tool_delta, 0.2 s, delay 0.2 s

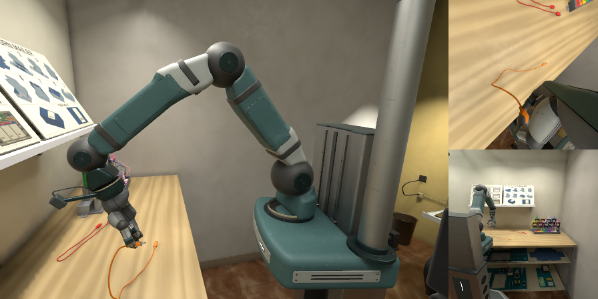R -193 331 447, 57 68 -46, -8 61 79, 5, tips 17 33 106, 18 60 107, 6 45 63. Base. Camera 501, 1 20 98, 100 -3 0

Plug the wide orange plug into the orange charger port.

R478552419499508468495t501507496i501493497m500499500 B500500500
